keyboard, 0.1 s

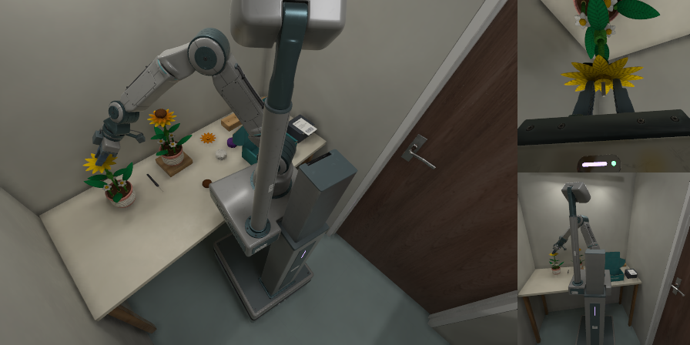R -510 746 596, -57 79 -24, 39 0 -92, 26. Base. Camera 1019, 6 79 61, 100 -8 0

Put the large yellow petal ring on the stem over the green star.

> r1 s1 z8
